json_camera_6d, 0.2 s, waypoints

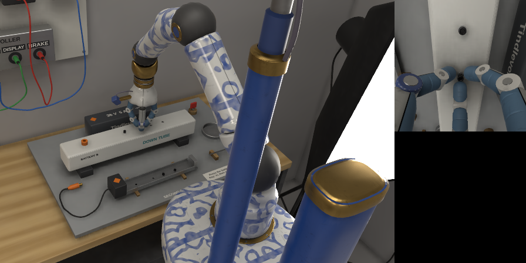R -175 -24 1406, -12 79 60, -8 -61 79, 12, tips 0 -15 147, 13 7 147, -12 6 147. Base. Camera 1797, 11 -78 -61
{"arm": {"position": [-0.175, -0.024, 1.406], "rotation": [-0.989, -0.042, -0.139, -0.084, -0.614, 0.785], "gripper": 0.012, "thumb": [0.000, -0.015, 0.147], "index": [0.013, 0.007, 0.147], "middle": [-0.012, 0.006, 0.147]}, "base": [0.000, 0.000, 0.000]}

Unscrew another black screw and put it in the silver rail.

{"arm": {"position": [-0.176, -0.023, 1.407], "rotation": [-0.906, -0.336, 0.257, 0.406, -0.521, 0.751], "gripper": 0.012, "thumb": [0.000, -0.014, 0.147], "index": [0.012, 0.006, 0.147], "middle": [-0.011, 0.006, 0.147]}, "base": [0.000, 0.000, 0.000]}
